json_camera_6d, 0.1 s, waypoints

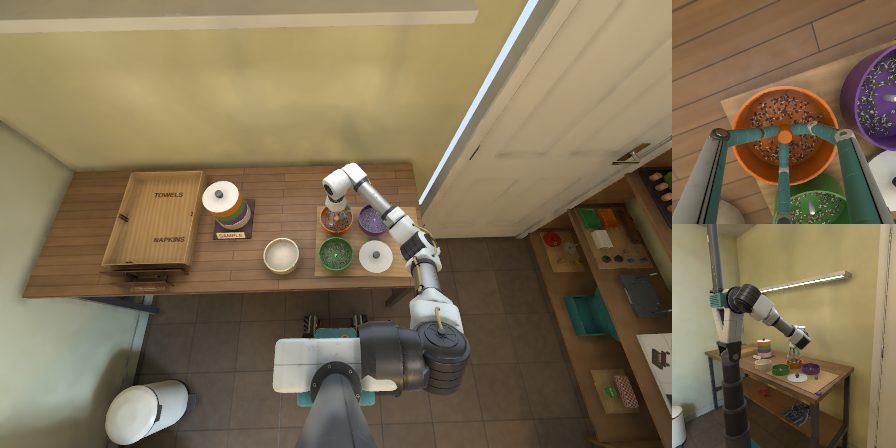R 0 -22 1244, 0 40 91, 66 69 -30, 17, tips 0 -14 198, 14 8 199, -12 7 198. Base. Camera 1166, 0 -41 -91
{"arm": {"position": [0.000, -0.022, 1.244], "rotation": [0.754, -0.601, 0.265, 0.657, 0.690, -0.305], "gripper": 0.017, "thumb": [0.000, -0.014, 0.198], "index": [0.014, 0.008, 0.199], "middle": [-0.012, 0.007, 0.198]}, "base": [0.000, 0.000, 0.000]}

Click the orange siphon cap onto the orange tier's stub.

{"arm": {"position": [0.000, -0.020, 1.248], "rotation": [0.756, -0.597, 0.267, 0.654, 0.688, -0.314], "gripper": 0.003, "thumb": [0.000, 0.001, 0.192], "index": [-0.008, -0.005, 0.189], "middle": [0.009, -0.006, 0.190]}, "base": [0.000, 0.000, 0.000]}
